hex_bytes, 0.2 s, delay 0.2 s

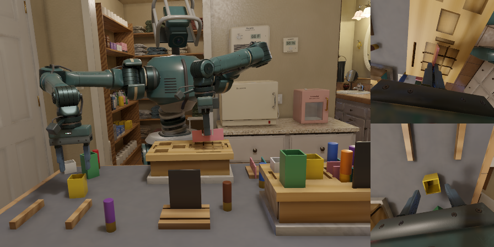R -342 263 780, 0 100 0, -99 0 -14, 62. L 66 201 904, 5 100 0, 6 0 100, 3. Base. Camera 365, -1 18 98, 100 4 0

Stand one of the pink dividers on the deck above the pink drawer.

8008008008008008006EE801802804800800800FF5800800800
